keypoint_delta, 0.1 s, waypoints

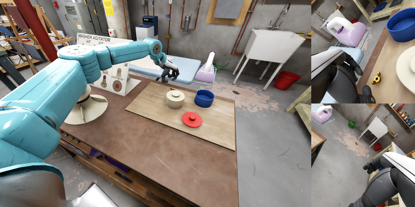R 464 4 -45, 0 100 0, 54 0 84, 96, tips 15 -12 123, 21 106 124, 4 106 125. L 79 350 572, 0 100 -1, -84 -1 -54, 16, tips 17 -25 107, 17 -69 107, 6 -43 74. Base. Head 33 42. Camera 425, 0 67 74, 100 0 0

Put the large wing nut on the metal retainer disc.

R500500500501500500501501499 L523530505500500502500500502t500500500i500501500m500500500 B500501500 E499500
